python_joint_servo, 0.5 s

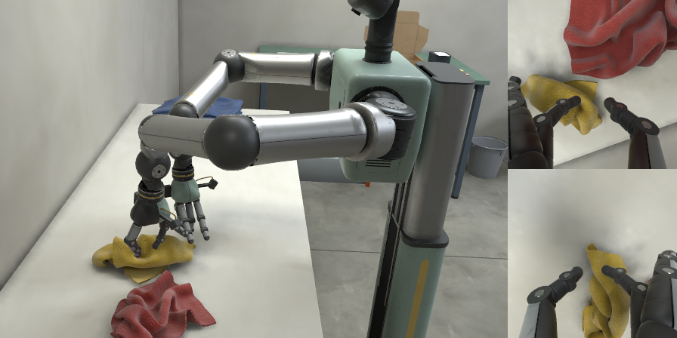R joints 90 13 -107 87 -69 4 45, 517 -16 870, -4 8 -100, -47 88 9, 27, tips 0 -23 145, 23 98 133, 0 21 146, -23 101 131. L joints 96 35 -108 94 -68 1 17, 585 172 920, 11 -8 -99, 66 75 1, 34, tips 0 27 145, 23 -102 130, 0 -25 147, -23 -103 129. Torso joints 759. Base. Camera 344 1246 1625, -1 -91 -41, -100 -1 5
right.servo_j([1.567, 0.235, -1.866, 1.520, -1.212, 0.070, 0.794])
right.gripper.move(0.027)
right.move_thumb(0.000, -0.023, 0.145)
right.move_index(0.023, 0.098, 0.133)
right.move_middle(0.000, 0.021, 0.146)
right.move_ring(-0.023, 0.101, 0.131)
left.servo_j([1.683, 0.606, -1.884, 1.634, -1.186, 0.021, 0.305])
left.gripper.move(0.034)
left.move_thumb(0.000, 0.027, 0.145)
left.move_index(0.023, -0.102, 0.130)
left.move_middle(0.000, -0.025, 0.147)
left.move_ring(-0.023, -0.103, 0.129)
torso.move(0.759)
base.move(0.000, 0.000, 0.000)

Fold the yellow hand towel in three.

right.servo_j([1.535, 0.230, -1.888, 1.514, -1.182, 0.042, 0.791])
right.gripper.move(0.028)
right.move_thumb(0.000, -0.024, 0.145)
right.move_index(0.023, 0.103, 0.129)
right.move_middle(0.000, 0.022, 0.146)
right.move_ring(-0.023, 0.104, 0.128)
left.servo_j([1.685, 0.607, -1.883, 1.635, -1.187, 0.021, 0.305])
left.move_index(0.023, -0.103, 0.129)
